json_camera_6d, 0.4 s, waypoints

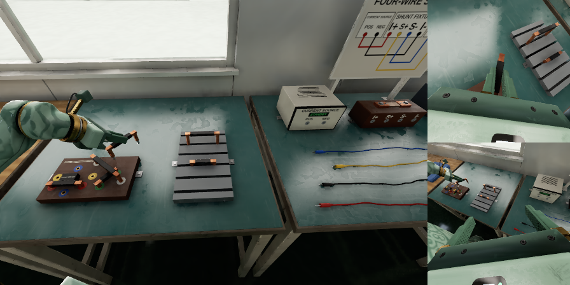R 282 -21 166, -43 -8 90, 80 -49 34, 110. L -289 -13 563, 40 16 90, 80 43 -43, 14. Base. Camera 517, 0 -71 -71
{"right": {"position": [0.282, -0.021, 0.166], "rotation": [-0.416, -0.866, -0.277, 0.802, -0.493, 0.336], "gripper": 0.110}, "left": {"position": [-0.289, -0.013, 0.563], "rotation": [0.453, -0.890, -0.048, 0.796, 0.428, -0.428], "gripper": 0.014}, "base": [0.000, 0.000, 0.000]}

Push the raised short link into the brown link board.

{"right": {"position": [0.282, -0.021, 0.166], "rotation": [-0.417, -0.866, -0.276, 0.803, -0.493, 0.335], "gripper": 0.110}, "left": {"position": [-0.418, 0.029, 0.512], "rotation": [0.154, -0.987, 0.054, 0.979, 0.145, -0.146], "gripper": 0.000}, "base": [0.000, 0.000, 0.000]}
